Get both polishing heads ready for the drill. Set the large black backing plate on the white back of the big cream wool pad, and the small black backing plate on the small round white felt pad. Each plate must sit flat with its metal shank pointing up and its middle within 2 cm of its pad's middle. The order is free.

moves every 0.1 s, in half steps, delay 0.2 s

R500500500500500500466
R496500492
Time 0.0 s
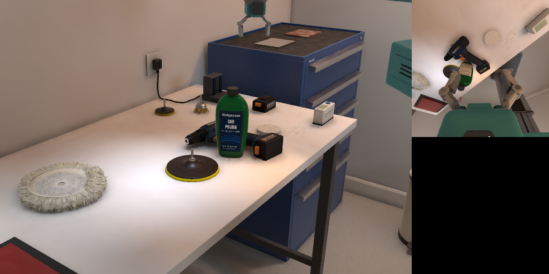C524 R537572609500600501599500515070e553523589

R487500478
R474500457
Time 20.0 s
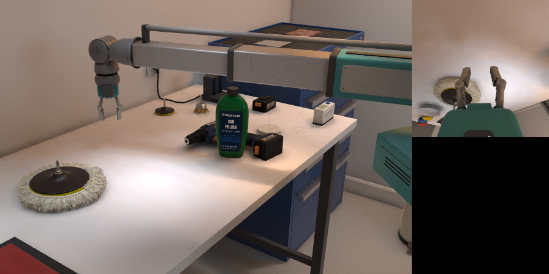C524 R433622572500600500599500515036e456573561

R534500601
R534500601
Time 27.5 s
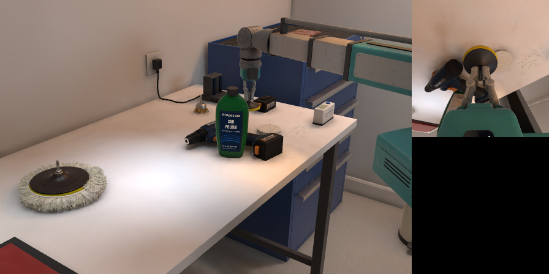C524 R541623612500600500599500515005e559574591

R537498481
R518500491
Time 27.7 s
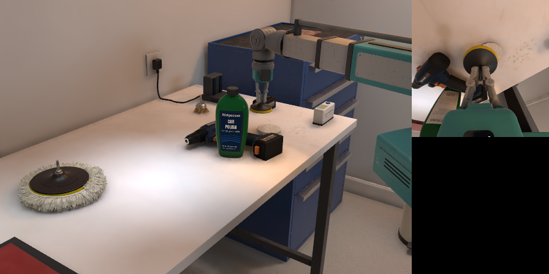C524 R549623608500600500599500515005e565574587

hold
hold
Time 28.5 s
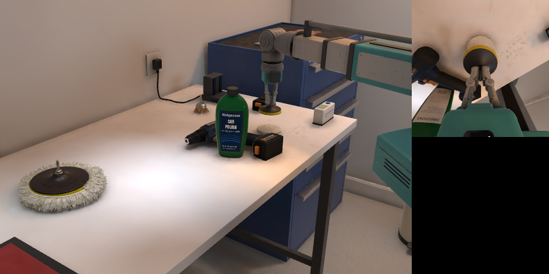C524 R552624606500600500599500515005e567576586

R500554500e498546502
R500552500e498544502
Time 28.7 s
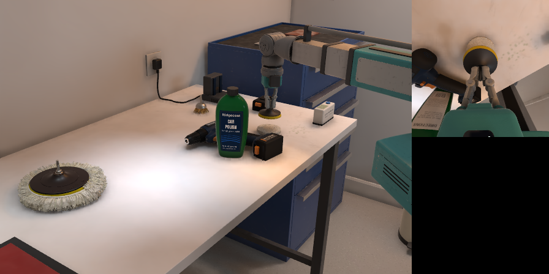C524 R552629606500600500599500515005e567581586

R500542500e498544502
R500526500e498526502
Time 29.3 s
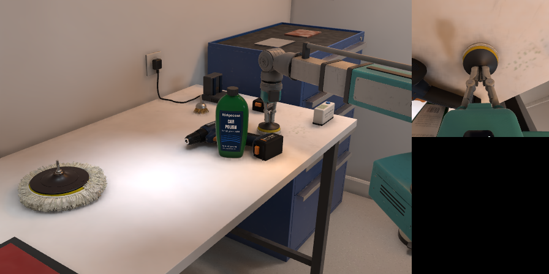C524 R552638606500600500599500515005e567590586

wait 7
R500500500500500500522
hold
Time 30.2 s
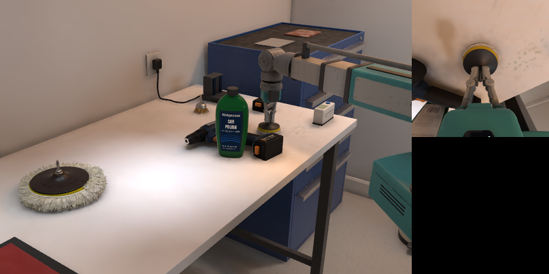C524 R552638606500600500599500515005e567590586

hold
hold
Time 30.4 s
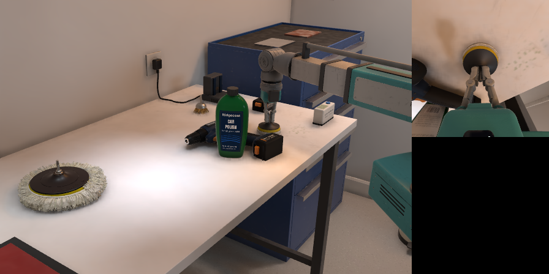C524 R552638606500600500599500515006e567590586

hold
hold
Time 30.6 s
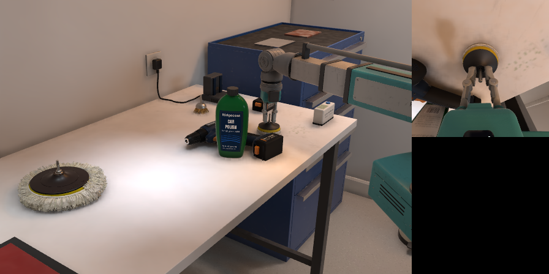C524 R552638606500600500599500515023e567590586

hold
hold
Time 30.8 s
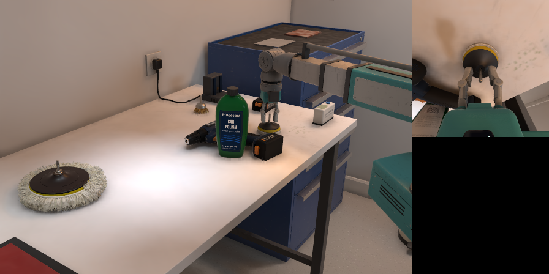C524 R552638606500600500599500515028e567590586

R500498500
R500488500e500488500
R500472500e500474500
R500458500e500460500
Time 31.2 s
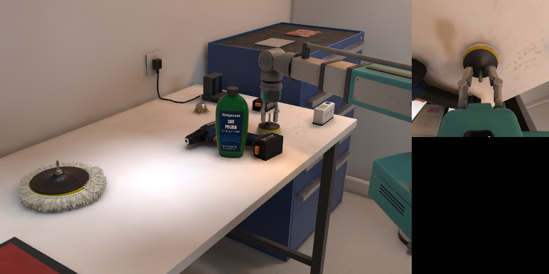C524 R552638606500600500599500515028e567589586

R500448500e500456500
R500442500e500454500
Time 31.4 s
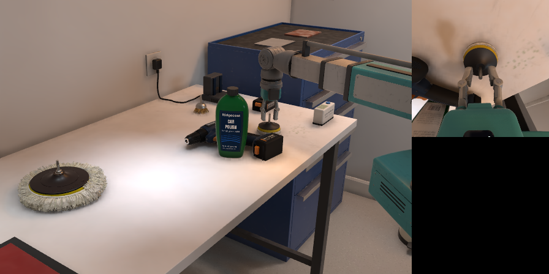C524 R552635606500600500599500515028e567585586

R500442500e500456500
R500444500e500456500
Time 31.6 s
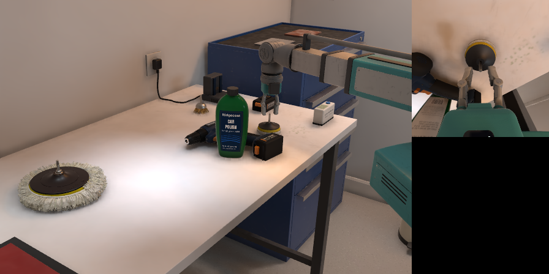C524 R552631606500600500599500515028e567582586

R500442500e500456500
R500442500e500456500
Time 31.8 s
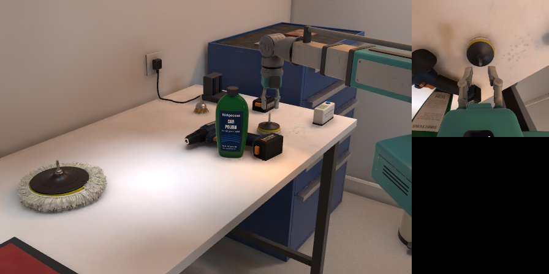C524 R552624606500600500599500515028e567574586

R500444500e500456500
R500448500e500456500
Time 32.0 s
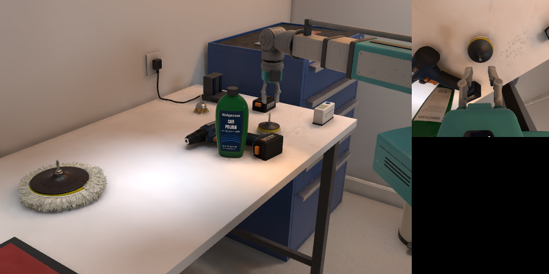C524 R552619606500600500599500515028e567569586

R500458500e500458500
R500476500e500476500
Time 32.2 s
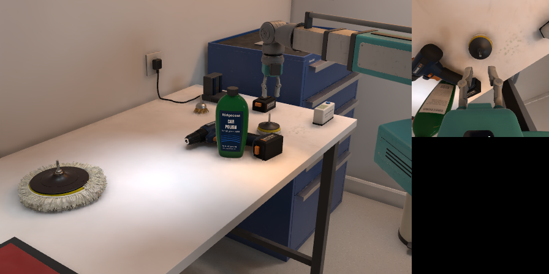C524 R552614606500600500599500515028e567564586

hold
hold
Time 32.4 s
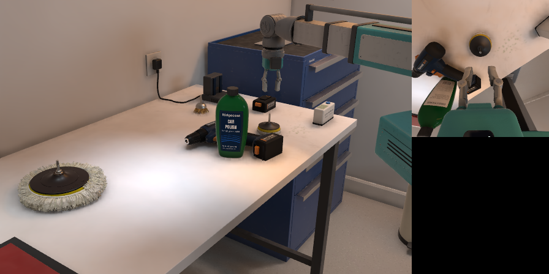C524 R552610606500600500599500515028e567561586

hold
hold
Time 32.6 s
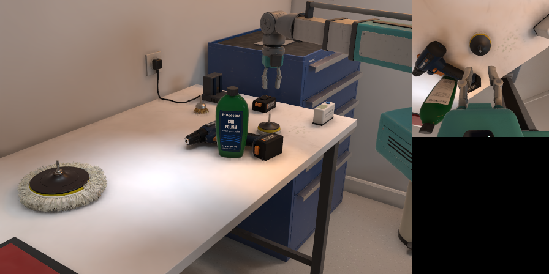C524 R552610606500600500599500515028e567561586

hold
hold
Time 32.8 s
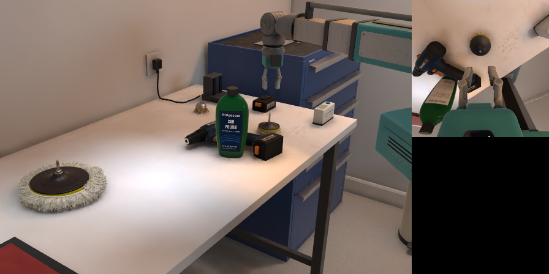C524 R552610606500600500599500515028e567561586

hold
hold
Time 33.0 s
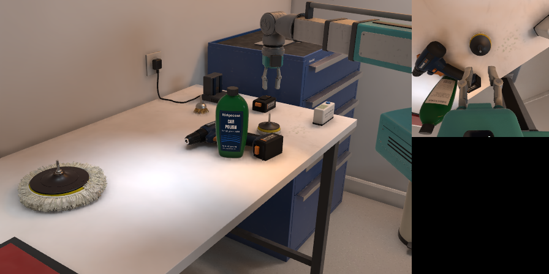C524 R552610606500600500599500515028e567561586

hold
hold
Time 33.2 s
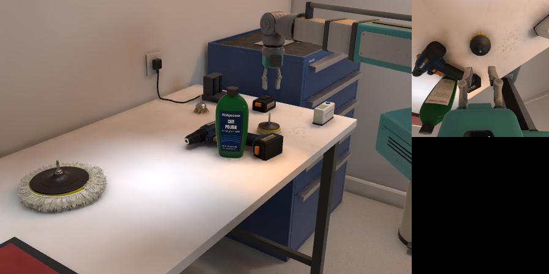C524 R552610606500600500599500515028e567561586

hold
hold
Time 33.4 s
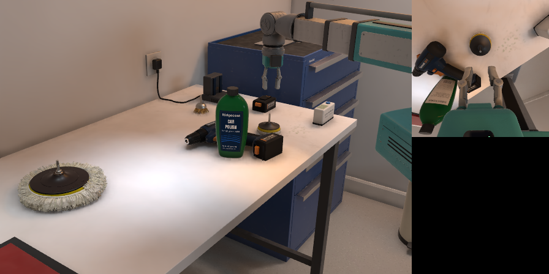C524 R552610606500600500599500515028e567561586

done
